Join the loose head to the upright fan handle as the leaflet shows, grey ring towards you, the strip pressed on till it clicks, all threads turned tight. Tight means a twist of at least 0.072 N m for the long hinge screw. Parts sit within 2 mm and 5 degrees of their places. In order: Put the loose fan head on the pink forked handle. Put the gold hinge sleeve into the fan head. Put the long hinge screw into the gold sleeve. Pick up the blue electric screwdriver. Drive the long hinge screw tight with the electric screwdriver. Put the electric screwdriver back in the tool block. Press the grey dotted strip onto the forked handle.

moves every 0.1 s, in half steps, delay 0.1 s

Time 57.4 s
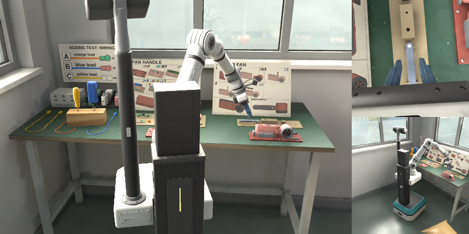C522 R596661644542590495489500401031e529557583

R500520500
R500508500
hold
R500500500500500500483
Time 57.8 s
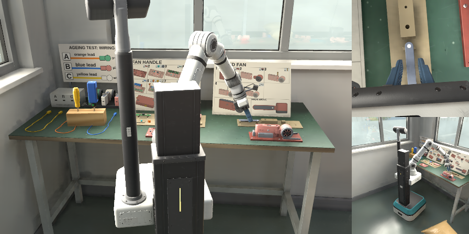C522 R597666644543590495489500401029e530558585

hold
hold
hold
hold
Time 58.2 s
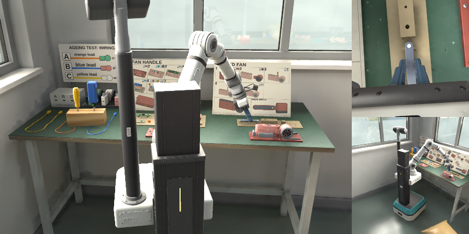C522 R597666644542590495489500401018e530558585

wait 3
R500480500
R502458496
R505428487
R511416470
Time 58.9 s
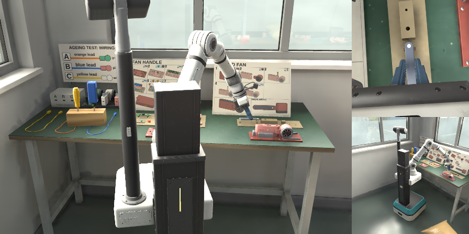C522 R597662644543590495489500401017e529557583

R522430437
R533460407
R539486392
R537498395
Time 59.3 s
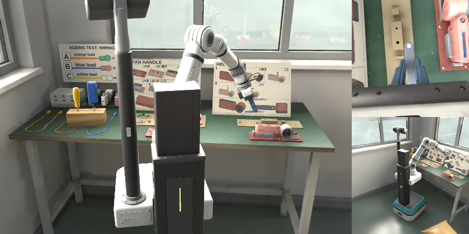C522 R601650632542590496490500401017e526550572

R531504408
R526504425
R518502449
R511500467
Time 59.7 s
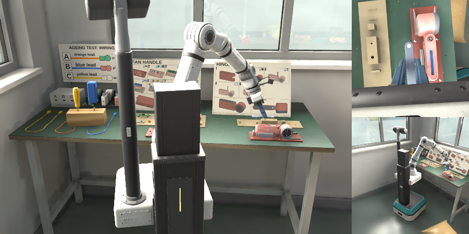C522 R607650614542591496490500401017e526547563

R504500484
R501500494
hold
hold
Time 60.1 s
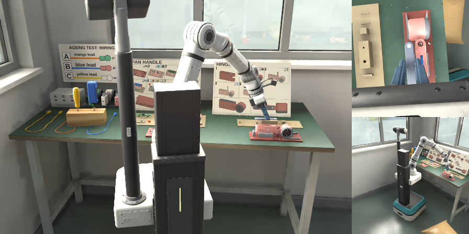C522 R609650609542590496489500401017e525546561

R503504486
R504508471
R504510466
R503508472500502500500
R502512483
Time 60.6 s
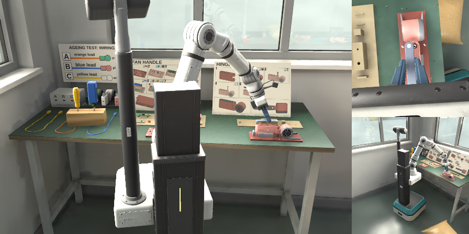C522 R609651606542590495489500401017e525546559

R501512489
R500514496
R500512500
R500508500
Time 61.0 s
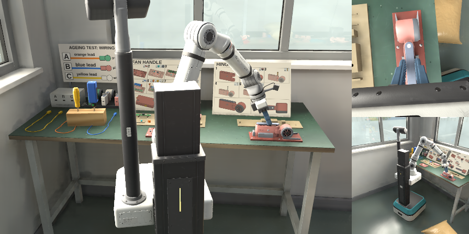C522 R609653602542590495489500401017e526546559

hold
hold
hold
R500500500500500500510
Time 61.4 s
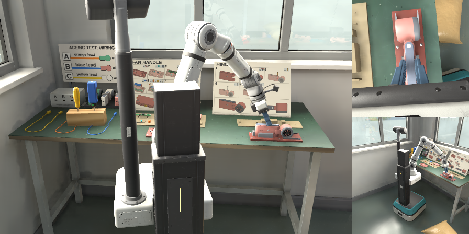C522 R609655602542590495489500401017e527546559

R500500500500500500506
hold
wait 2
R500496500
R497492501499500497500
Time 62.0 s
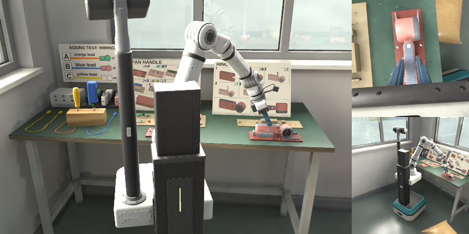C522 R609655602542590495489500401023e527546559

R496488500
R496488500
R497492501
hold
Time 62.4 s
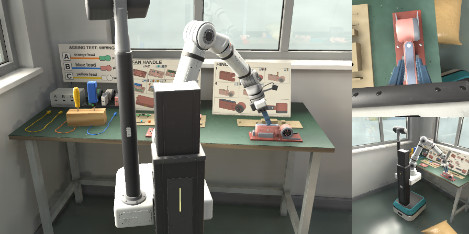C522 R609653602543590495489500401023e525546558

hold
hold
R500500500500500500484
hold
hold
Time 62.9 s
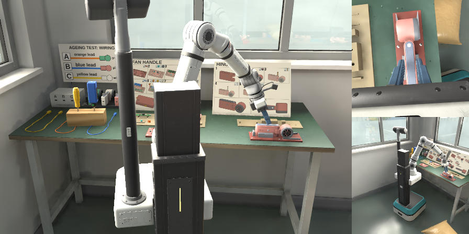C522 R609652603543590495489500401023e525546558

hold
hold
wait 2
R500504500
R500510500
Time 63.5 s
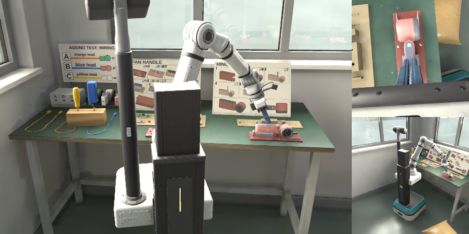C522 R609652603543590495489500401004e525546558

R500516500
R500516500
R501516498
R501522498499500502500
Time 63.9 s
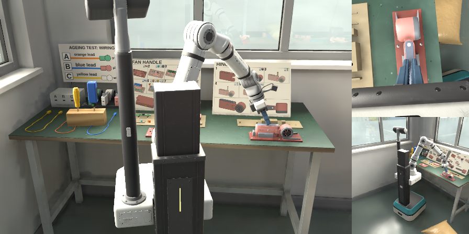C522 R609654603544590495489500401004e526546559

hold
hold
R501520498
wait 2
R501502498
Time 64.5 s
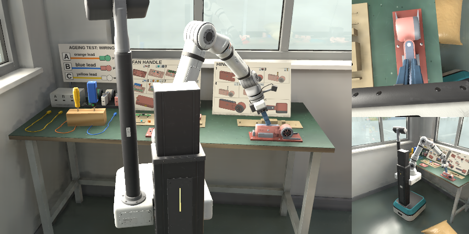C522 R609654603544590495489500401004e526546559

R498482499499500502540
R496450500499500502540
R491420500500500500540
R488410501500500500540
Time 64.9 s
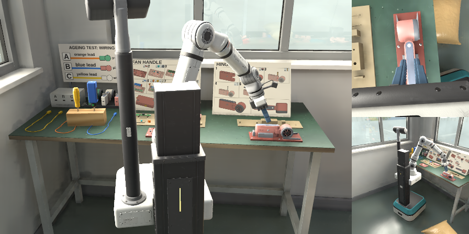C522 R608648603543590495489499401019e524545557

R487414502500500500536
R490432502
R495454502
R497480501
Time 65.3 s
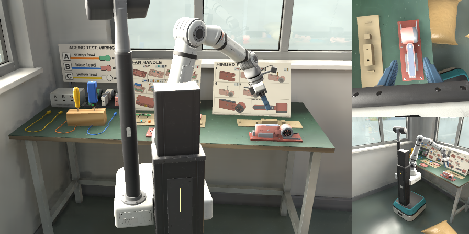C522 R606633603543590495489500401055e516542552

hold
hold
hold
hold
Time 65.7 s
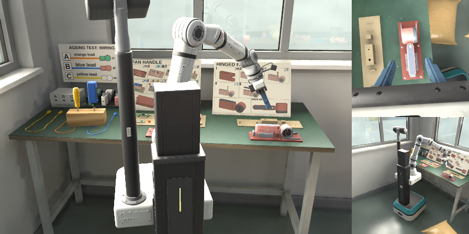C522 R606631603543590495489500401059e515542551

hold
hold
hold
hold
